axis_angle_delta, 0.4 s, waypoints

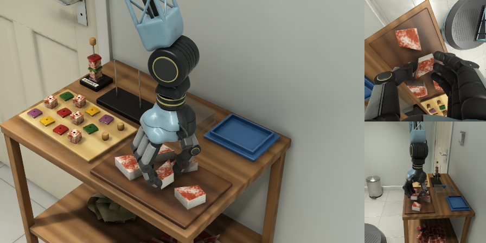R 615 72 70, -8 1 -100, -99 14 8, 35, tips 0 -30 176, 30 28 177, 0 29 178, -30 26 177. Camera 147 -836 967, 39 70 -60, 87 -49 1

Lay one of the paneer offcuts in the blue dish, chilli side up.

position: 8.4 2.5 1.3; rotation: 0.01 0.00 -1.00 27.8; gripper: 2.0; thumb: 0.0 0.2 -0.1; index: 0.0 0.0 0.1; middle: 0.0 -0.3 -0.1; ring: 0.0 0.0 0.0
